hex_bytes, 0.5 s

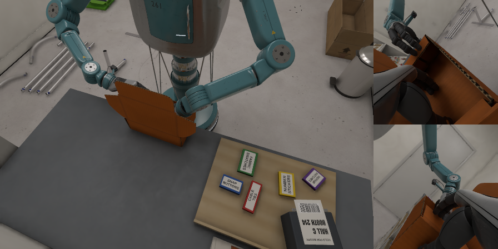R -188 672 534, 53 82 -23, 76 -58 -31, 69, tips 14 3 124, 21 85 125, 5 89 125. L -87 721 444, -8 98 -16, 94 2 -35, 60, tips 15 -9 124, 21 -84 126, 4 -84 125. Base. Camera 1499, -2 85 53, 100 3 0

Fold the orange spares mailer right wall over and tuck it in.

80E7F2821B618098028767FB86C8047FF7E98057FD7D0803800800800800800800604800800800800800800800800800800800800
